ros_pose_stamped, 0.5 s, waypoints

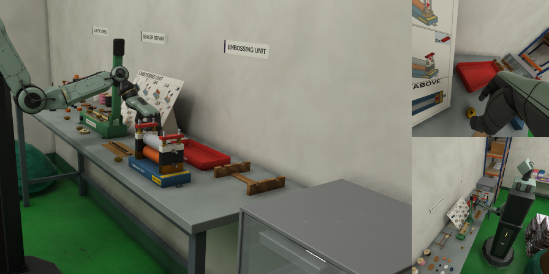R 203 572 62, 0 0 -100, 87 49 0, 26, tips 19 25 149, 20 88 150, 8 52 89, -13 48 80. Base. Camera 1737 -220 534, -79 55 -26, 57 82 3
pose: {position: {x: 0.2031, y: 0.5725, z: 0.0623}, orientation: {x: 0.503, y: 0.865, z: 0.000, w: 0.000}}
gripper: {position: 0.0261}
thumb: {thumb_x: 0.0194, thumb_y: 0.0248, thumb_z: 0.1486}
index: {index_x: 0.0198, index_y: 0.0876, index_z: 0.1501}
middle: {middle_x: 0.0081, middle_y: 0.0525, middle_z: 0.0892}
ring: {ring_x: -0.0135, ring_y: 0.0484, ring_z: 0.0799}
base: {forward: 0.0000, left: 0.0000, turn_left: 0.000}

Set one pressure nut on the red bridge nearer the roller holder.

pose: {position: {x: 0.2038, y: 0.5734, z: 0.0203}, orientation: {x: 0.537, y: 0.844, z: 0.000, w: 0.000}}
gripper: {position: 0.0260}
thumb: {thumb_x: 0.0195, thumb_y: 0.0258, thumb_z: 0.1486}
index: {index_x: 0.0197, index_y: 0.0872, index_z: 0.1501}
middle: {middle_x: 0.0072, middle_y: 0.0527, middle_z: 0.0896}
ring: {ring_x: -0.0135, ring_y: 0.0484, ring_z: 0.0802}
